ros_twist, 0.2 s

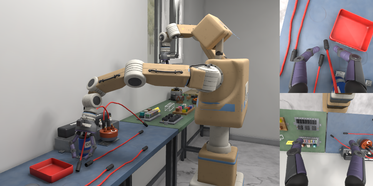R 375 -164 341, 0 0 -100, 0 100 0, 126, tips 0 -74 146, 0 74 147. L 468 564 59, -5 44 -90, 97 25 7, 37, tips 0 27 146, 0 -26 146. Base. Camera -181 1325 465, 44 -89 -15, -90 -44 0

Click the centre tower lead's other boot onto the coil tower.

right_twist: {linear: {x: 0.000, y: 0.000, z: 0.000}, angular: {x: 0.00, y: 0.00, z: 0.00}}
right_gripper: {position: 0.126}
right_thumb: {thumb_x: 0.000, thumb_y: 0.000, thumb_z: 0.000}
right_index: {index_x: 0.000, index_y: 0.000, index_z: 0.000}
left_twist: {linear: {x: 0.003, y: 0.017, z: -0.086}, angular: {x: 0.05, y: 0.04, z: 0.00}}
left_gripper: {position: 0.029}
left_thumb: {thumb_x: 0.000, thumb_y: -0.010, thumb_z: 0.000}
left_index: {index_x: 0.000, index_y: 0.011, index_z: 0.000}
cmd_vel: {linear: {x: 0.000, y: 0.000}, angular: {z: 0.00}}
